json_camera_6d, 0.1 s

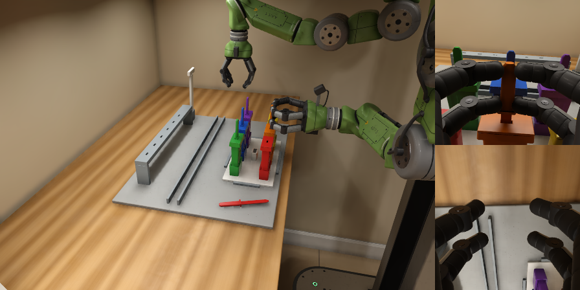R 73 -224 1235, 1 87 49, 97 12 -22, 41, tips 19 -28 147, 18 29 147, -18 28 146, -18 -29 146. L 139 -86 934, -98 -10 18, 20 -51 84, 8, tips 19 13 129, 18 -11 129, -18 -12 130, -18 12 130. Base. Camera 549, 0 -87 -49
{"right": {"position": [0.073, -0.224, 1.235], "rotation": [0.247, -0.472, 0.846, 0.969, 0.115, -0.219], "gripper": 0.041, "thumb": [0.019, -0.028, 0.147], "index": [0.018, 0.029, 0.147], "middle": [-0.018, 0.028, 0.146], "ring": [-0.018, -0.029, 0.146]}, "left": {"position": [0.139, -0.086, 0.934], "rotation": [-0.007, -0.856, -0.517, 0.204, -0.507, 0.837], "gripper": 0.008, "thumb": [0.019, 0.013, 0.129], "index": [0.018, -0.011, 0.129], "middle": [-0.018, -0.012, 0.130], "ring": [-0.018, 0.012, 0.130]}, "base": [0.000, 0.000, 0.000]}

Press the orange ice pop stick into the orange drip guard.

{"right": {"position": [0.073, -0.224, 1.235], "rotation": [0.247, -0.473, 0.846, 0.969, 0.115, -0.219], "gripper": 0.041, "thumb": [0.019, -0.029, 0.146], "index": [0.018, 0.029, 0.147], "middle": [-0.018, 0.028, 0.146], "ring": [-0.018, -0.029, 0.146]}, "left": {"position": [0.139, -0.076, 0.940], "rotation": [-0.010, -0.855, -0.518, 0.206, -0.509, 0.836], "gripper": 0.000, "thumb": [0.019, 0.009, 0.127], "index": [0.018, -0.003, 0.125], "middle": [-0.018, -0.003, 0.125], "ring": [-0.018, 0.002, 0.124]}, "base": [0.000, 0.000, 0.000]}
